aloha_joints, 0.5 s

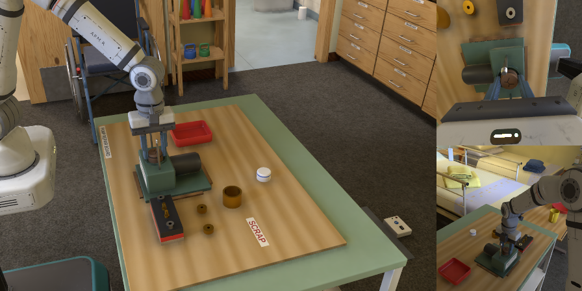R joints 25 16 116 0 47 -118, 463 -190 107, 0 0 -100, -100 -4 0, 38. Torso joints 461. Base. Camera 367 -1162 746, 23 81 -54, 96 -27 0
[0.441, 0.284, 2.033, -0.001, 0.827, -2.054, 0.35, 0.461, 0.000, 0.000, 0.000]

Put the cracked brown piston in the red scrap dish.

[0.441, 0.260, 2.014, -0.001, 0.870, -2.054, 0.00, 0.461, 0.000, 0.000, 0.000]
